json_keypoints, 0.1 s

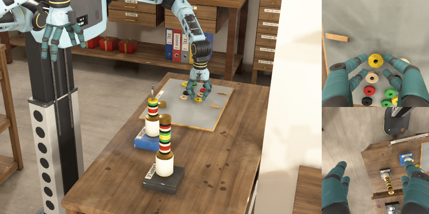R 343 -378 452, 0 0 -100, 0 100 0, 112, tips 19 -66 131, 19 66 131, -19 66 131, -19 -66 131. L 464 309 38, 0 0 -100, -93 -38 0, 32, tips 18 24 131, 19 -24 131, -19 -24 131, -19 24 131. Base. Camera 1265 -1345 953, -45 76 -47, 85 52 1
{"right": {"points": [343.2, -377.9, 572.4, 343.0, -443.7, 452.4, 343.0, -312.0, 452.4], "thumb": [18.6, -65.9, 131.1], "index": [18.6, 65.8, 131.2], "middle": [-18.6, 65.8, 131.2], "ring": [-18.6, -65.7, 131.2]}, "left": {"points": [464.5, 309.9, 158.1, 440.1, 299.5, 38.2, 488.6, 319.3, 38.0], "thumb": [18.4, 24.3, 131.5], "index": [18.6, -24.2, 131.4], "middle": [-18.6, -24.3, 131.1], "ring": [-18.6, 24.3, 131.5]}, "base": [0.0, 0.0, 0.000]}

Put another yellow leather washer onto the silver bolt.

{"right": {"points": [343.4, -377.9, 572.3, 343.2, -443.8, 452.3, 343.2, -312.1, 452.3], "thumb": [18.6, -65.8, 131.2], "index": [18.6, 65.7, 131.2], "middle": [-18.6, 65.7, 131.2]}, "left": {"points": [463.7, 308.3, 144.9, 444.9, 300.3, 24.9, 482.1, 315.4, 24.8], "thumb": [18.4, 18.5, 131.4], "index": [18.6, -18.4, 131.4], "middle": [-18.6, -19.4, 131.1], "ring": [-18.6, 18.4, 131.5]}, "base": [0.1, -0.1, 0.000]}
